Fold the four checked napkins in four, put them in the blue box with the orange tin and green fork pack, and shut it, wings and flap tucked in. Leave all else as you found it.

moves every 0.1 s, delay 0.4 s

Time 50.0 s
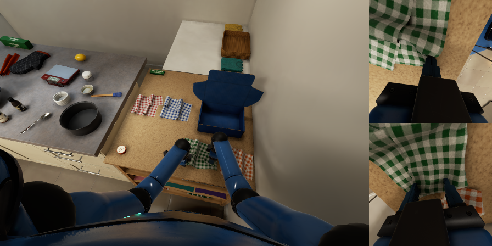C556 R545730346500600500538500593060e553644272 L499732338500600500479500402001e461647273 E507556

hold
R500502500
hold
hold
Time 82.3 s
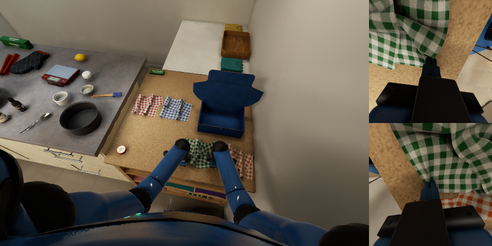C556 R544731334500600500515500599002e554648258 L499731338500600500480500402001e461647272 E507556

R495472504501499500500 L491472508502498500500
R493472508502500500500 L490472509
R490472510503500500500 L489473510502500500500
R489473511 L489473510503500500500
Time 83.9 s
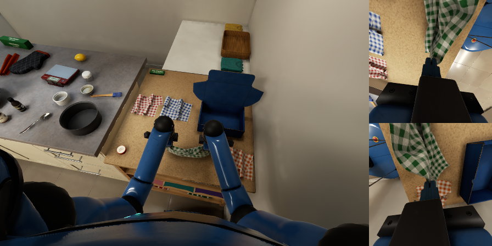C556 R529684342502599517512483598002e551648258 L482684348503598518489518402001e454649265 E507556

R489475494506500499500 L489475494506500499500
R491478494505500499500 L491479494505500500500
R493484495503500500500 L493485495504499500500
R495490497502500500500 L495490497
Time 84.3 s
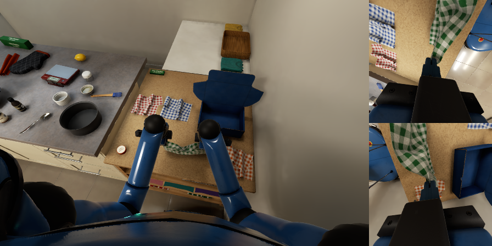C556 R524671341503596528512472595002e550648257 L476672346504596528489529405001e452649260 E507556

L498495499501500500500
R499499500
hold
hold
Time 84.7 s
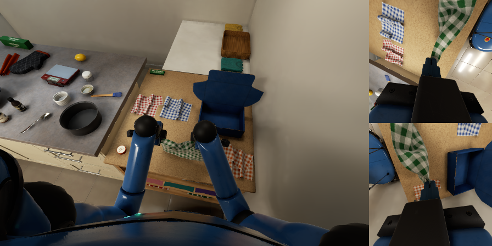C556 R520663339504594534512466593002e549648257 L473663344504594535489535407001e451650258 E507556

hold
hold
hold
R500499499
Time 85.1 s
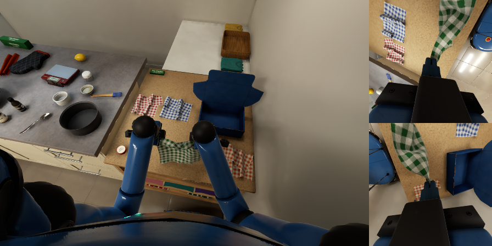C556 R519662338504594535512465593002e548648256 L472663344504593535489536407001e451650258 E507556

hold
hold
hold
hold
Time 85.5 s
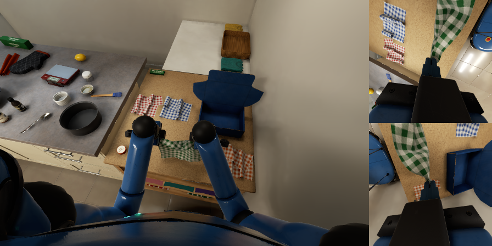C556 R520662338504594535512465593002e548648257 L472663344504593535489536407001e451650258 E507556

hold
hold
hold
hold
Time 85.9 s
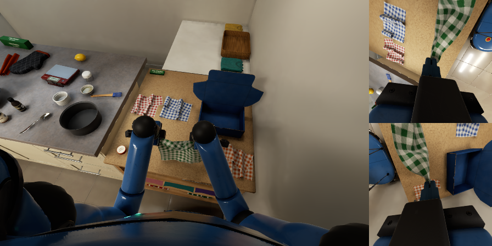C556 R519662338504594535512465593002e548648256 L472663344504593535489536407001e451650258 E507556

hold
hold
hold
hold
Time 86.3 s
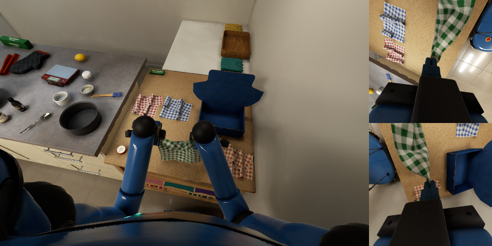C556 R519662338504594535512465593002e548648256 L472663344504593535489536407001e451650258 E507556

hold
hold
hold
hold
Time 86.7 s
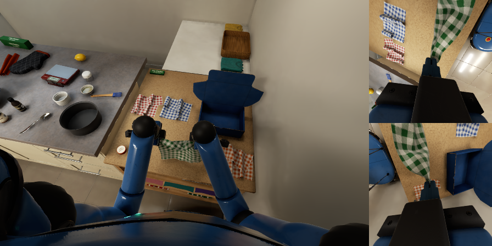C556 R519662338504594535512465593002e548648256 L472663344504593535489536407001e451650258 E507556

hold
hold
hold
hold
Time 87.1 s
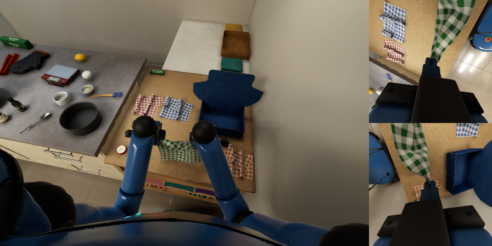C556 R519662338504594535512465593002e548648256 L472663344504593535489536407001e451650258 E507556

hold
hold
hold
hold
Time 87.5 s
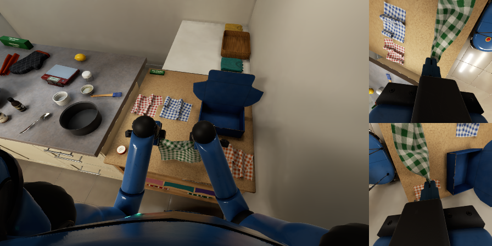C556 R519662338504594535512465593002e548648256 L472663344504593535489536407001e451650258 E507556

hold
hold
hold
hold
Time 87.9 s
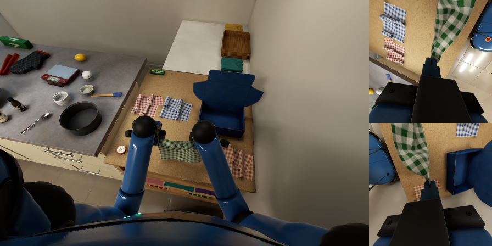C556 R519662338504594535512465593002e548648256 L472663344504593535489536407001e451650258 E507556

hold
hold
R501500500 L499500500
R502500500501500500500 L498499500
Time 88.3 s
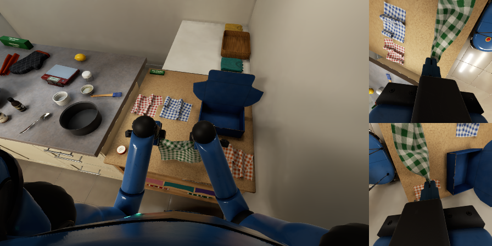C556 R519662338504594535512465593002e548648256 L472663344504593535489536407001e451650258 E507556

R503500500 L498499500
R503500499 L497499500
R504500499 L496499500
R504499499501500499500 L496499500
R503499499 L497499500
L498500500
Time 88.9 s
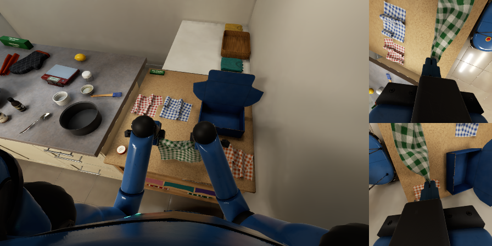C556 R520662338504593535512464593002e549648256 L472662344505593535489536407001e451650258 E507556

R501500500
hold
hold
hold
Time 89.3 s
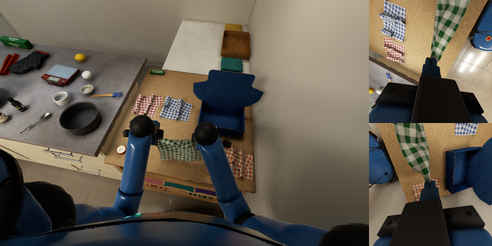C556 R522662338505593536511464592002e549648255 L470662344505593535489536407001e451650258 E507556

hold
hold
hold
hold
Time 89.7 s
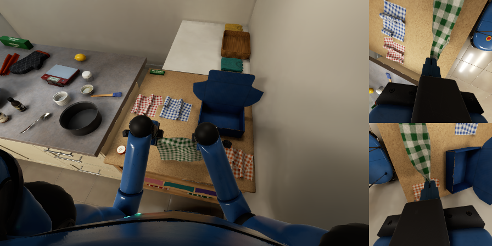C556 R522662338505593536511464592002e550648255 L470662344504593535489536407001e451650257 E507556

hold
hold
hold
hold
